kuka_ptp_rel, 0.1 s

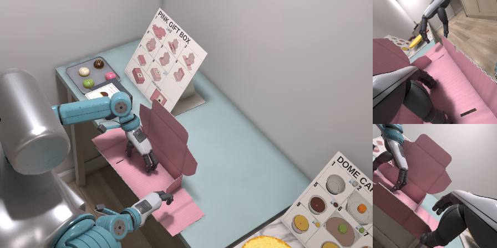R joints -8 14 -35 133 -43 -62 50, 408 -131 57, 49 1 -87, 86 -14 49, 59, tips 15 10 125, 21 84 125, 4 84 125. L joints 51 16 -44 75 67 -76 -52, 517 54 17, 1 1 -100, -7 100 1, 75, tips 15 -2 125, 21 -92 125, 4 -92 125. Torso joints 291. Base. Camera -206 -610 1319, 55 38 -74, 66 -74 11

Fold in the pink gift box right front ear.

R: PTP_REL {A1 1.09, A2 0.35, A3 0.57, A4 -0.32, A5 1.74, A6 0.18, A7 -0.44}
R: GRIP(59.6)
L: GRIP(78.0)
